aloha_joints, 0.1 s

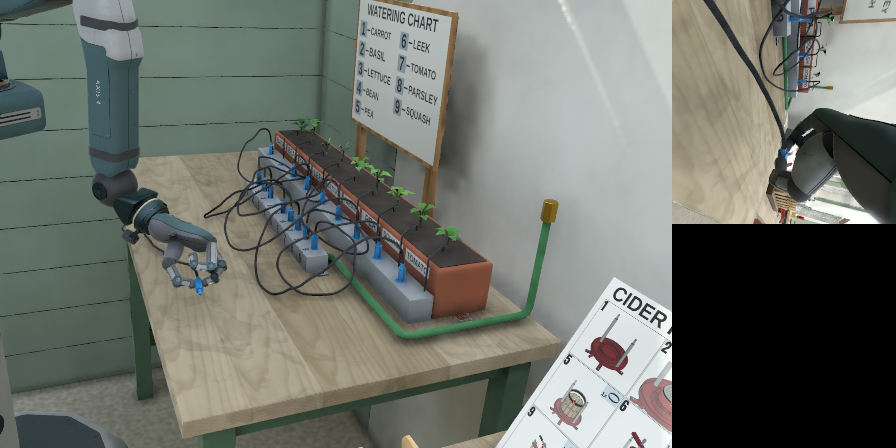R joints 87 62 122 -67 -57, 71 -522 891, -47 -59 -66, 71 -69 11, 3, tips 18 34 106, 18 58 108, 6 45 63. Torso joints 771. Base. Camera -662 -1162 1427, 81 43 -39, 49 -87 6
[1.510, 1.083, 2.131, -1.163, -0.998, 0.03, 0.018, 0.034, 0.106, 0.018, 0.058, 0.108, 0.006, 0.045, 0.063, 0.771, 0.000, 0.000, 0.000]

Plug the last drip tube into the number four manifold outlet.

[1.453, 0.934, 2.118, -0.962, -0.772, 0.00, 0.019, 0.038, 0.104, 0.020, 0.052, 0.105, 0.006, 0.045, 0.063, 0.771, 0.000, 0.000, 0.000]
